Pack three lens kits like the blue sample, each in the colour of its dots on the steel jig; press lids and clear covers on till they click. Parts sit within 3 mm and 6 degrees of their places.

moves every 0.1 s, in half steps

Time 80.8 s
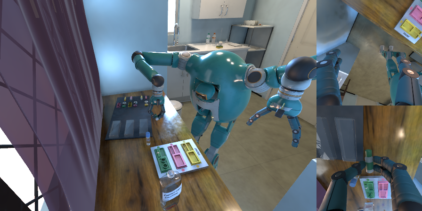C532 R493643445493599492598508518014t500484645i512515646m488515646e463570514 L601598358500600501432499573126t500575645i512426647m488426647e672539382

R528512381496496502500
R523516381496496502500
R520518381496496502500
R517524381
R513530383496498502500
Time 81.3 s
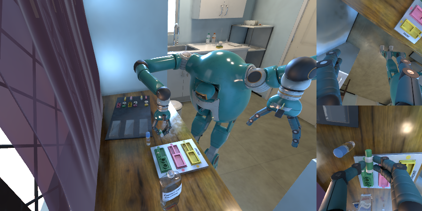C532 R500647411493599490597509521014t500484645i512515646m488515646e471577484 L601598358500600501432499573126t500575645i512426647m488426647e672538382

R509538399495496503500
R507544420
R503540452
R497530482
R497516497
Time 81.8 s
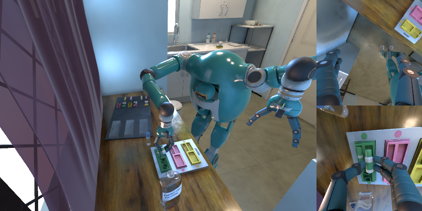C532 R502657393492599489597510522014t500484645i512515646m488515646e481584469 L601598357500600501432499573126t500575645i512426647m488426647e672538382

R500508500
hold
hold
hold
R496510502
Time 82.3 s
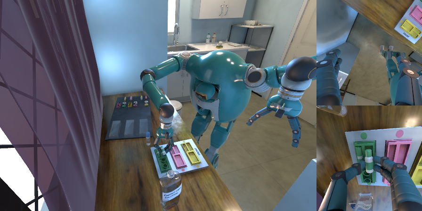C532 R502658393492599488597510522014t500484645i512515646m488515646e481585469 L601598358500600501432499573126t500575645i512426647m488426647e672538382

R497518503497500500500
R498514506
R498504506501500501500
R499502501511500502500
R500502497520500504500
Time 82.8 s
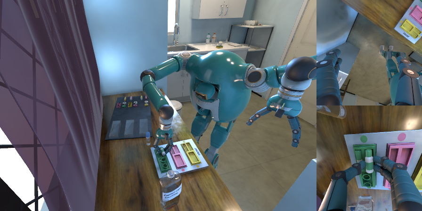C532 R501661394492599491597510522014t500484645i512516646m488516646e482586469 L601598358500600501432499573126t500575645i512426647m488426647e672538382

R500502497514500505500
R500504497
hold
R499502499500500500500
hold
